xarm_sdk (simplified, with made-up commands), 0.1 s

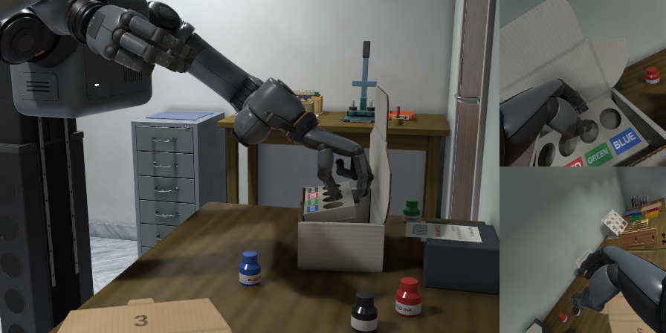R 473 -335 1163, 80 38 -46, 43 -90 1, 40, tips 16 18 124, 26 75 124, 6 75 124, -13 40 67. L 626 -20 905, 24 -13 -96, -94 -26 -20, 13, tips 17 -31 123, 25 -60 124, 6 -60 124, -13 -42 57. Base. Camera 869 -1020 1192, -39 89 -22, 92 40 -1
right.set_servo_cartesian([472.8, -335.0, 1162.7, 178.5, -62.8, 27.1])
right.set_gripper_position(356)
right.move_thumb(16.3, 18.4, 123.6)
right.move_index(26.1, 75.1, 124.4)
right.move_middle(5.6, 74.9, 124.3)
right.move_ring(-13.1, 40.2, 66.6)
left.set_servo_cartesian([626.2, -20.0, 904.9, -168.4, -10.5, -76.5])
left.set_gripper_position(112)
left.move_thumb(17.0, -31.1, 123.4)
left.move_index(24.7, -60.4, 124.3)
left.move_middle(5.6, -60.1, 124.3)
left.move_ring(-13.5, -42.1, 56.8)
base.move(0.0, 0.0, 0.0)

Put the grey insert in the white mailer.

right.set_servo_cartesian([472.6, -335.1, 1162.5, 178.5, -62.8, 27.1])
right.move_thumb(16.2, 18.4, 123.5)
right.move_index(26.0, 75.4, 124.4)
right.move_middle(5.6, 75.1, 124.1)
right.move_ring(-13.1, 40.3, 66.7)
left.set_servo_cartesian([626.3, -20.1, 877.8, -168.4, -10.6, -76.4])
left.set_gripper_position(1)
left.move_thumb(19.0, -48.6, 117.8)
left.move_index(23.7, -52.6, 121.6)
left.move_middle(5.6, -52.4, 120.9)
left.move_ring(-13.2, -41.3, 57.3)
